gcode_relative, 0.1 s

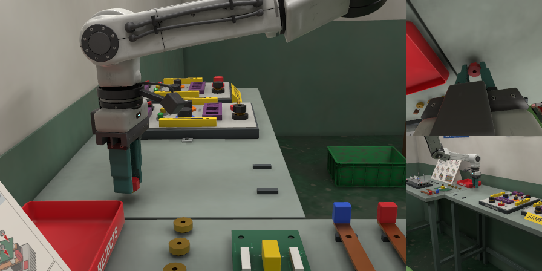R 837 172 34, 0 0 -100, -25 -97 0, 29. Base. Camera 734 823 310, -3 -95 -30, -100 3 -3

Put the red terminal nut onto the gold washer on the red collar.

G91 G1 X-12.3 Y-24.1 Z14.1 A0.0 B-0.1 C3.1 S25.1
